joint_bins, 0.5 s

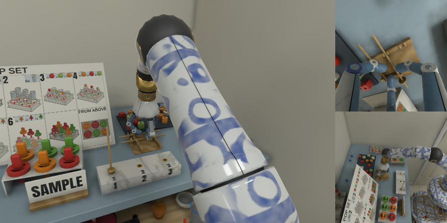R joints -4 49 -21 70 20 59 -140, 655 -78 32, 10 0 -100, -51 86 -5, 22, tips 0 -19 132, 17 9 132, -16 9 132. Torso joints 474. Base. Camera -21 174 438, 82 -41 -40, -43 -90 5

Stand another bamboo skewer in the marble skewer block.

128 131 128 129 130 123 127 36 128 128 129 127 128 129 128 128 129 128 128 128 128
